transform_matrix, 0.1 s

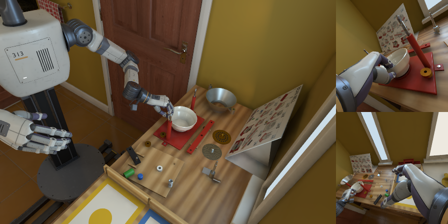R 543 -98 1228, -6 78 -62, 99 12 5, 96, tips 15 -12 123, 21 106 124, 4 106 125, -13 107 122, -28 104 102. L 497 409 909, 37 30 -88, -65 -60 -48, 0, tips 15 -42 123, 24 -53 126, 6 -54 125, -10 -43 56, -22 -42 51. Base. Camera 1022 -182 1686, -48 54 -69, 69 72 8
right matrix: -0.109 0.992 -0.063 0.543 0.617 0.117 0.778 -0.098 0.779 0.046 -0.625 1.228; gripper: 0.096; thumb: 0.015 -0.012 0.123; index: 0.021 0.106 0.124; middle: 0.004 0.106 0.125; ring: -0.013 0.107 0.122; little: -0.028 0.104 0.102
left matrix: 0.669 -0.646 0.369 0.497 -0.743 -0.597 0.301 0.409 0.026 -0.476 -0.879 0.909; gripper: 0.000; thumb: 0.015 -0.042 0.123; index: 0.024 -0.053 0.126; middle: 0.006 -0.054 0.125; ring: -0.010 -0.043 0.056; little: -0.022 -0.042 0.051
base: 0.000 0.000 0.000

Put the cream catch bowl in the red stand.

right matrix: -0.109 0.992 -0.063 0.543 0.617 0.118 0.778 -0.098 0.780 0.046 -0.625 1.228
left matrix: 0.668 -0.632 0.393 0.497 -0.744 -0.590 0.315 0.408 0.032 -0.502 -0.864 0.904; thumb: 0.023 -0.084 0.094; index: 0.017 -0.027 0.112; middle: 0.004 -0.029 0.108
